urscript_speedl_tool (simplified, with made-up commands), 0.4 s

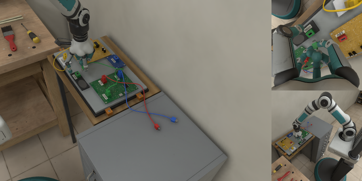R -186 771 834, 0 100 0, 82 0 57, 55, tips 0 -66 147, 11 -1 145, -10 -15 110, 14 -19 86, -19 -1 149. Base. Camera 853, 5 74 67, 100 -6 0

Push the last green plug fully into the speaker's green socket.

speedl(in_tool([0.006, -0.013, 0.020, -0.19, -0.27, 0.00]), a=5)
rq_move(163)
set_thumb([0.000, 0.000, 0.000])
set_index([0.000, 0.000, 0.000])
set_middle([0.000, 0.000, 0.000])
set_ring([0.000, 0.000, 0.000])
set_little([0.000, 0.000, 0.000])
set_base([0.000, 0.000, 0.000])
